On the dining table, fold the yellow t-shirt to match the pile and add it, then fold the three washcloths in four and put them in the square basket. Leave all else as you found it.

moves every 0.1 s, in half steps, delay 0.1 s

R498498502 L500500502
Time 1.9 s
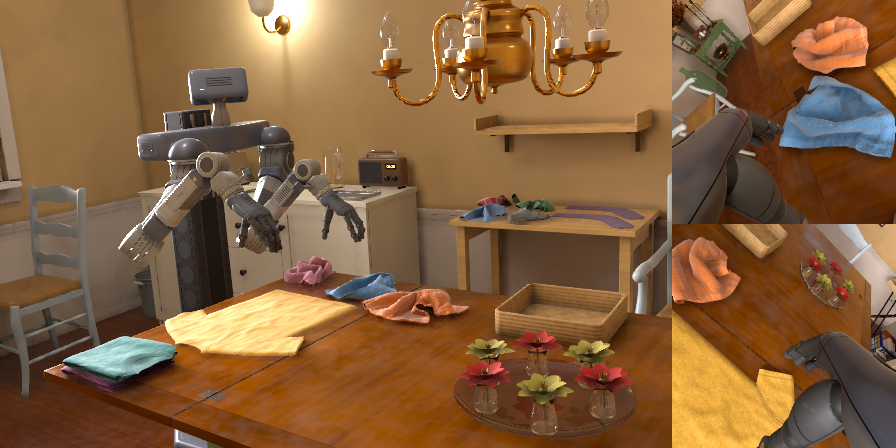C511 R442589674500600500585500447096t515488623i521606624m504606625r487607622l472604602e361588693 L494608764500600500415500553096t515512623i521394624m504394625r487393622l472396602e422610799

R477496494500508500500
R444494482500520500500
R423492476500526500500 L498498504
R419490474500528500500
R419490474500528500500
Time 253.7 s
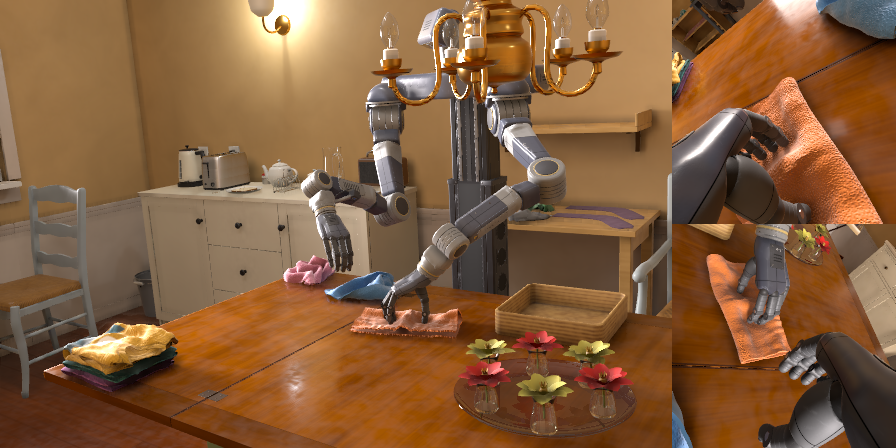C511 R493612700500600499536500407060t515509624i521584625m504585626r487585622l472587609e535590769 L534641662498600501594502467066t515494625i521414626m504411625r487415622l472414609e626561673

Lt501480497i500510499m500506499r500503500l500502500
Li500510499m500507500r500504500l500504500
Li500509499m500508500r500509500l500507500
Lt501497500i500505500r500506500
Lt500507501i500498500m499500500r501500500l500499500
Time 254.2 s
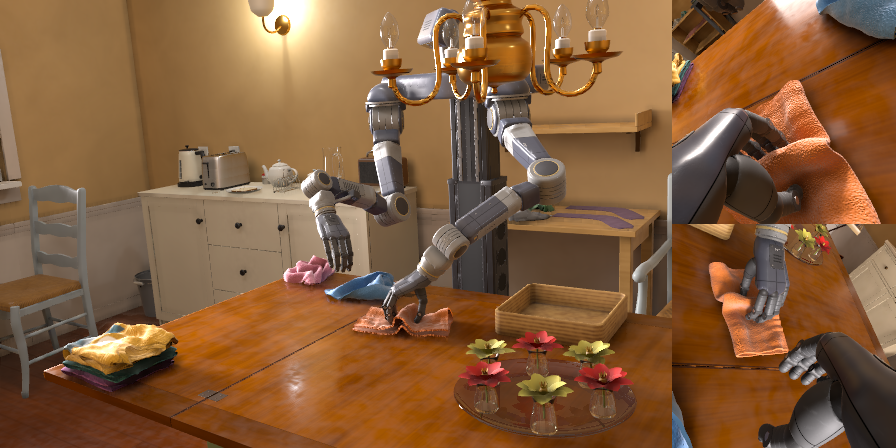C511 R493612700500600500536500407060t515509624i521584625m504585626r487585622l472587609e535590769 L533641662497600501594503467038t515474622i521424625m504420625r487420622l472419609e626561674

Lt500515502i500491501m500494501r500493500l501496500
Lt500517502i500490501m500493501r500492500l500493500
Lt500517501i500490500m500493501r500493500l500494500
Lt500515500i500493499m500495500
Lt501513500m500496500r500499500l500499500
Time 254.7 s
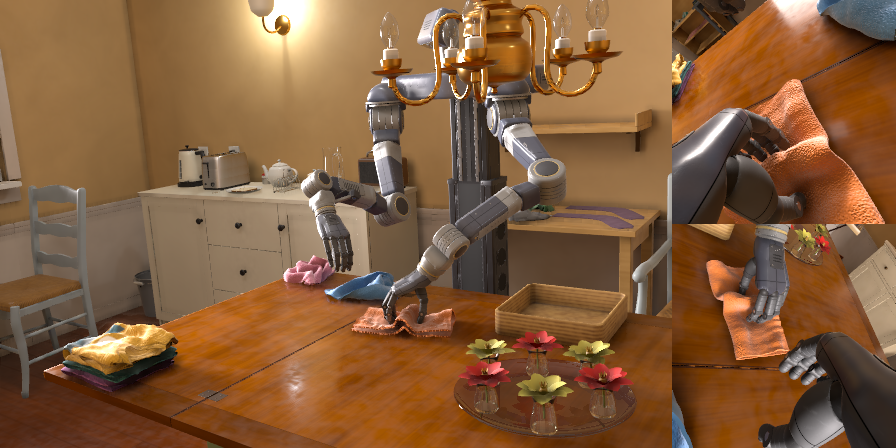C511 R493612700500600499536500407060t515509624i521584625m504585626r487585622l472587609e535590769 L533641663497600501594503467053t515485624i521417626m504417625r487416622l472414609e626562674

Lt501509500i500499499m500499500r500502500l500502500
Li500501500m500501500
Lt501492500i500504500r500505500l500504500
Lt502480499i500510501m500504500
Lt502470496i500514500m500507500
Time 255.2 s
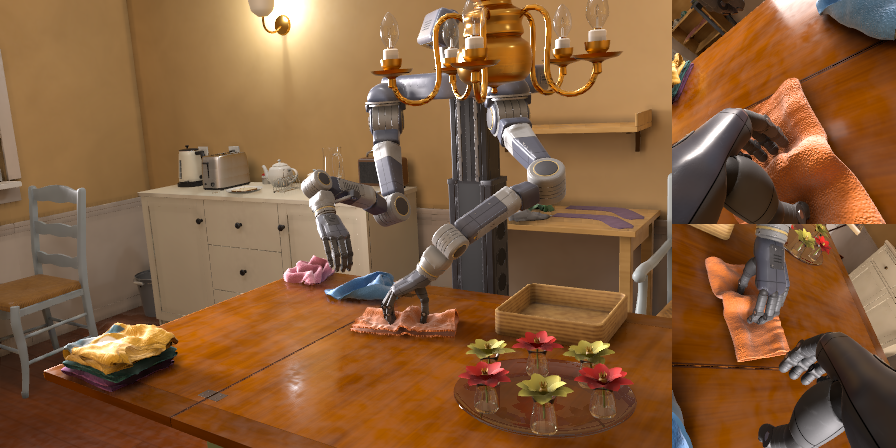C511 R493612700500600499536500407060t515509624i521584625m504585626r487585622l472587609e535590769 L533641662497600501594503467061t515491624i521415625m504415625r488418622l472416610e626561674

Lt504459489i500520497m500512498r500503500l500502500
Lt503472492i500517497m500511498r500506500l500505500
Lt501489496i500510498m500507499r500504500
Lt499509503i500501500m500501501r500501500l500501500
Lt498523506i500494501m500496502r500497500l500497500
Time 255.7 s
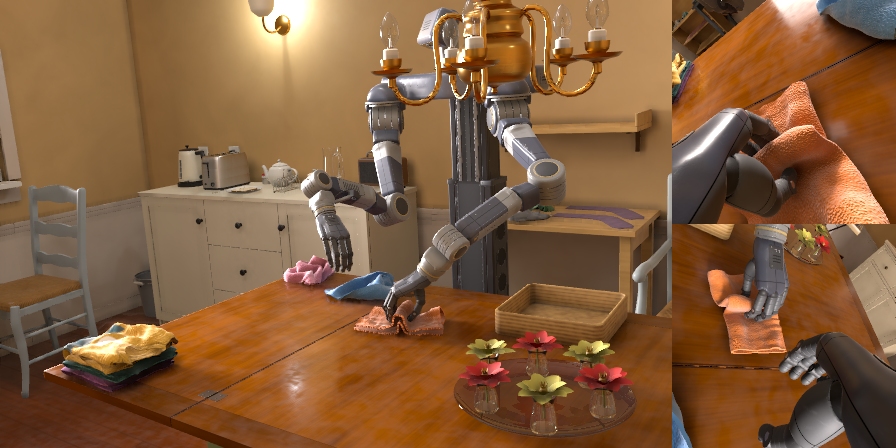C511 R493612700500600499536500407060t515509624i521584625m504585626r487585622l472587609e535590769 L533641663497600501594504467017t517459619i521429624m504425624r488424622l472422610e626562674

Lt498525505i500492501r500496500
Lt498524503i500491501m500495501r500496500
Lt499520501i500492501m500495501
Lt500517501r500499500
Lt500511501i500498501m500499501r500502500l500501500
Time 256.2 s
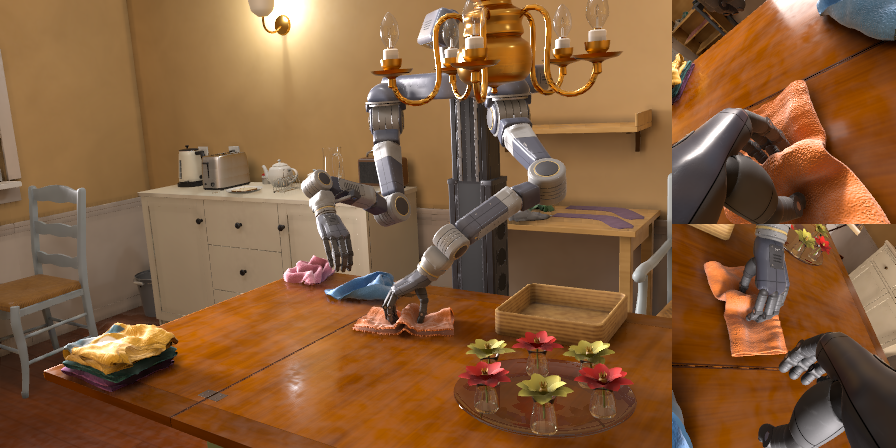C511 R493612700500600499536500407060t515509624i521584625m504585626r487585622l472587609e535590769 L533641663497600501594503467050t514485624i521420625m504421625r488420622l472419610e626562674

Lt501500501i500501500r500504500l500502500
Lt502482498i500508499m500503499r500505500l500505500
Lt503466493i500516497m500508498
Lt505453484i499523495m500512497
Lt504464486i499520495m500512498r500505500l500504500
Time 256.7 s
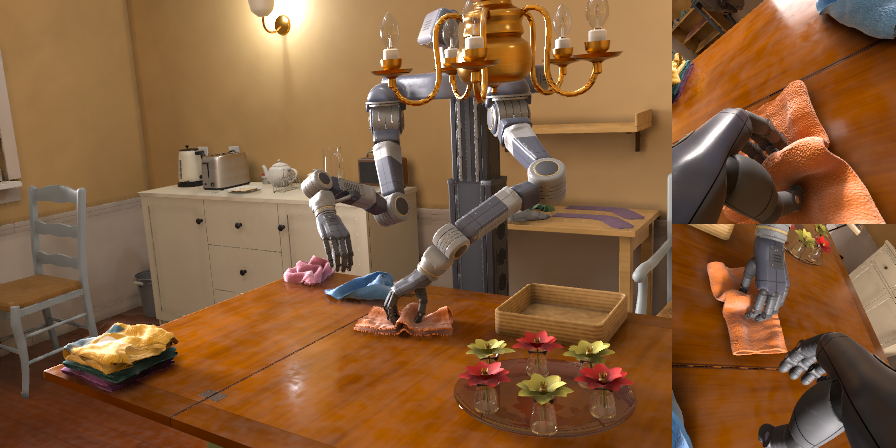C511 R493612700500600500536500407060t515509624i521584625m504585626r487585622l472587609e535590769 L534641662497600501594503467026t516468622i521429624m504425624r488425622l472423610e626561674

Lt501486495i500512497m500509499r500507500l500507500
Lt500498501i500508499m500506500r500507500l500508500
Lt499504503i500505500m500504501r500506500l501506500
Lt499507504i500503500r500505500l501504500
Lt499507503r500504500l500504500
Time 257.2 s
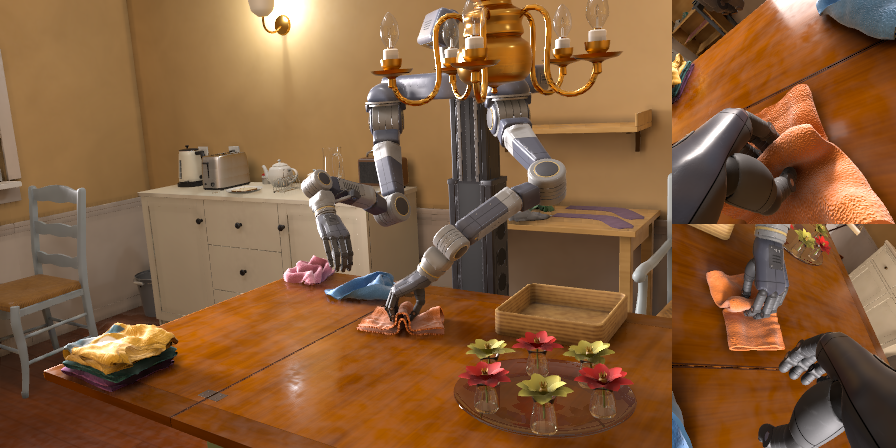C511 R493612700500600499536500407060t515509624i521584625m504585626r487585622l472587609e535590769 L533641663497600501594504467010t517458620i520434624m504432624r488434622l472432610e626562674

Lt499507503i500501501m500501501r500503500
Lt499506502
Lt499506502i500499501m500499501r500499500l500499500
Lt499510501i500495500m500496500r500494500l500494500
Lt499515501i501492500m500493500r500490500l500490500
Lt499515502i501491501m500493501r500490500l500490500
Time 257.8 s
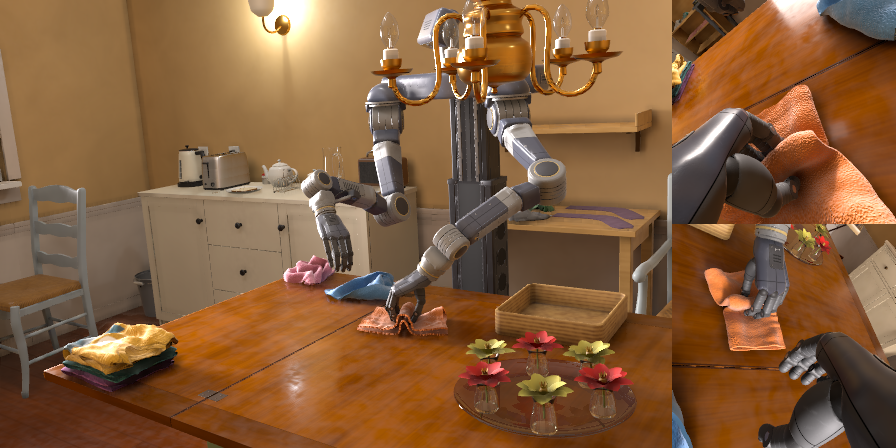C511 R493612700500600499536500407060t515509624i521584625m504585626r487585622l472587609e535590769 L533641663497600501594504467020t516468623i520434625m504432624r488433622l472432610e626562674

Lt500514502i501492501m500493501
Lt500512501i500493500m500495501r500496500
Lt500511501i500494500m500496501r500499500
Lt500508501i500498500m500499501r500502500l500501499
Lt500499500r500505500l500503499
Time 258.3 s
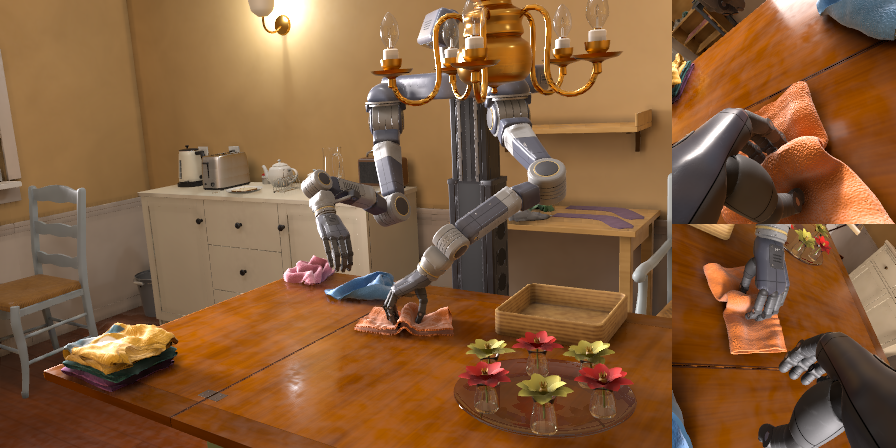C511 R493612700500600499536500407060t515509624i521584625m504585626r487585622l472587609e535590769 L533641662497600501594503467040t515480624i521425625m504425625r488425622l472424610e626562674

Lt501485497i500507499m500503499l500504500
Lt503473493i499514498m500506498
Lt504467489i499517496m500508497
Lt503472489i499517496m500510498r500503500l500503500
Lt501487495i500510497m500507499r500504500l500504500
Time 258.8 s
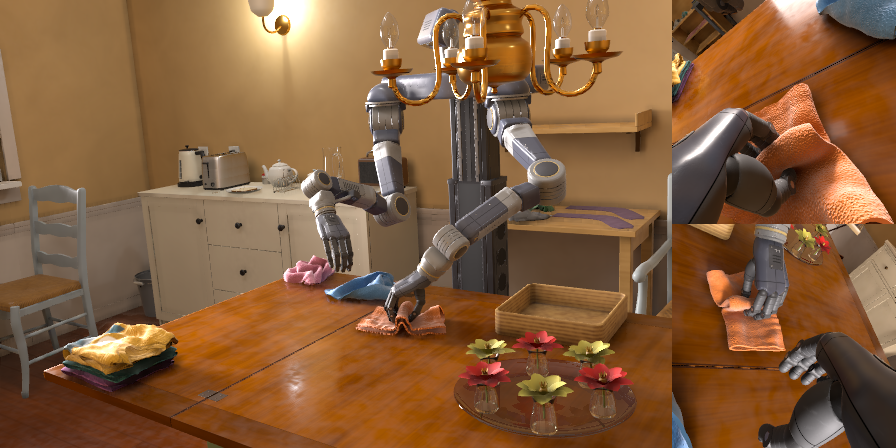C511 R493612700500600500536500407060t515509624i521584625m504585626r487585622l472587609e535590769 L533641663497600501594503467009t517457618i520435623m504431623r488430621l472428609e626562674

Lt501495499i500507499m500505500r500504500l501505500
Lt500498500i500506499m500503500r500502500l501502500
Lt499507503i500503500m500502501r500499500
Lt499514504i500499501m500501501l500498500
Lt499512504i500496501m500499501r500500501l499500500
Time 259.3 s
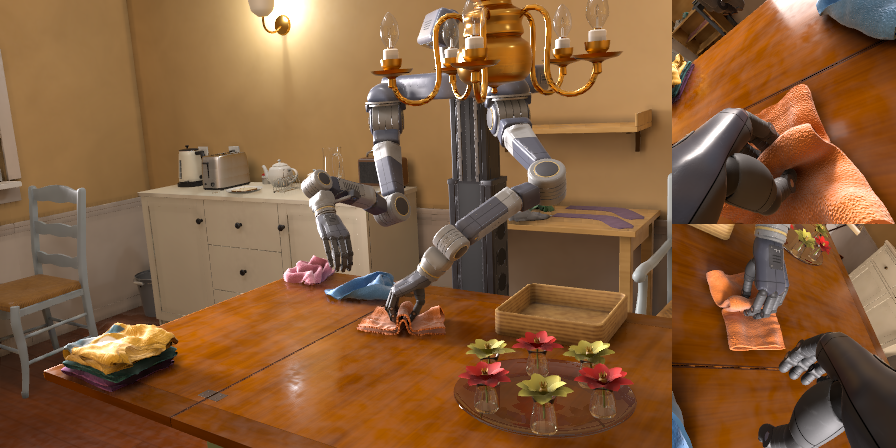C511 R493612700500600499536500407060t515509624i521584625m504585626r487585622l472587609e535590769 L533641663497600501594504467011t516460621i521435624m504433624r488434621l473432609e626562674

Lt499506502i500497501r500503500l500503500
Lt500495499i500501500m500501500
Lt501487497i500506499m500503500
Lt502483494i500509498m500504499
Lt503475489i500514496m500507498
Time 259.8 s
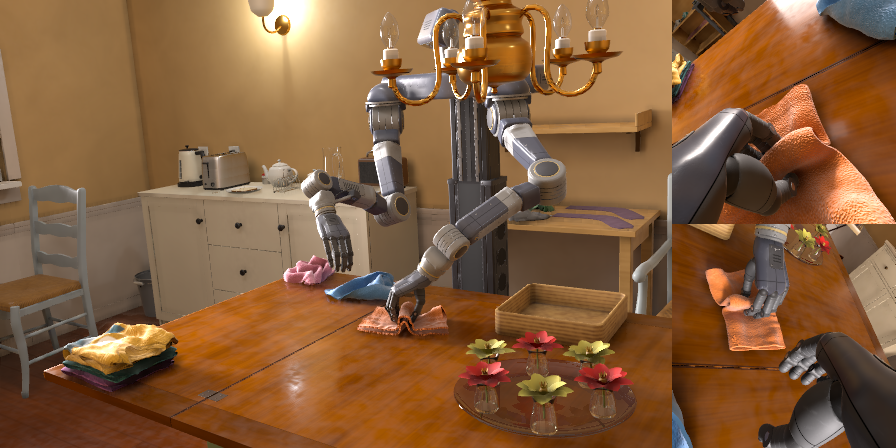C511 R493612700500600500536500407060t515509624i521584625m504585626r487585622l472587609e535590769 L533641663497600501594504467011t516461622i521436624m504434624r488436621l473435609e626562674

Lt503477489i500514495m500508498r500502500l500501500
Lt503474486i499516494m500508497
Lt504474486i499517494m501509498r500502500l500502500
Lt505468481i499521492m501510497r500502500
Lt505467480m501511497
Li500522491m500511496r500502500l500502500
Lt505467479i500523491r500502500
Lm500512496
Lr500502500
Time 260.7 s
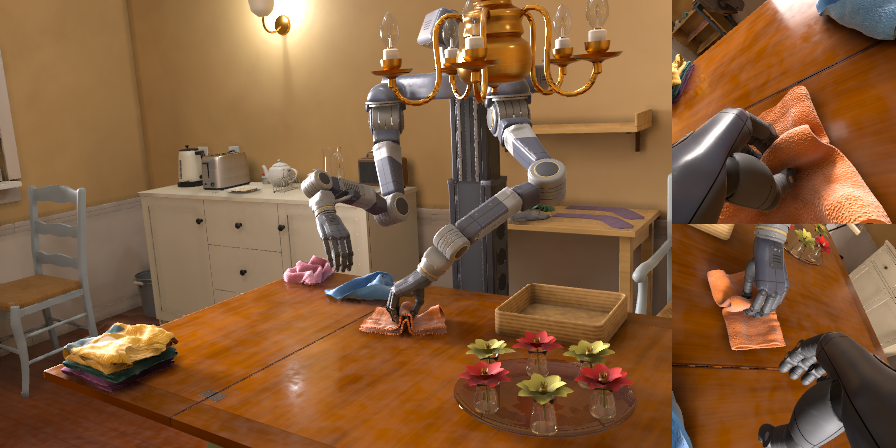C511 R493612700500600499536500407060t515509624i521584625m504585626r487585622l472587609e535590769 L533641663497600501594504467005t515457621i520437624m504437624r488439622l473439609e626562674

Lt506466479i500524491
Ll500501500
Lr500502500
Lt506465478i501525490m501512495l500501500
Ll500501500
hold
Li490521491m500513495r500503499l500501500
hold
